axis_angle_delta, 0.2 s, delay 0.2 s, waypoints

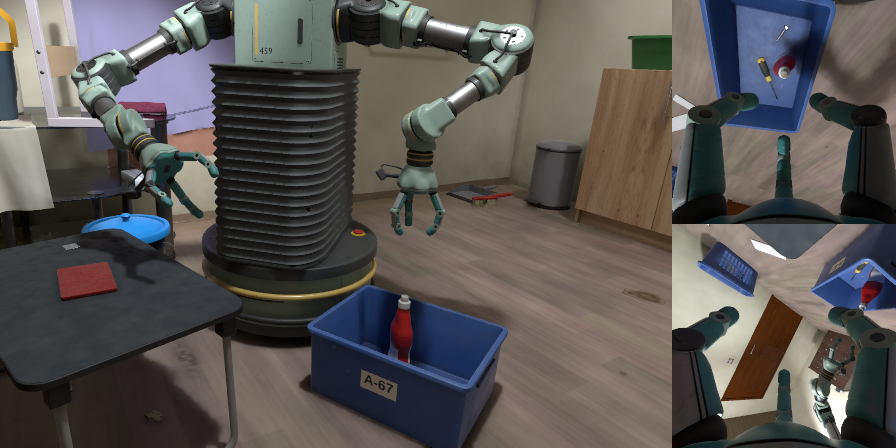R 511 -38 498, 30 83 -47, -94 34 0, 109, tips 0 -63 147, 54 31 147, -54 32 147. L 271 397 411, 0 0 -100, -94 -35 0, 66, tips 0 41 146, 35 -20 146, -35 -20 146. Camera 1393 482 775, -92 -22 -31, -25 97 4

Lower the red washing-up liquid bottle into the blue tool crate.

done
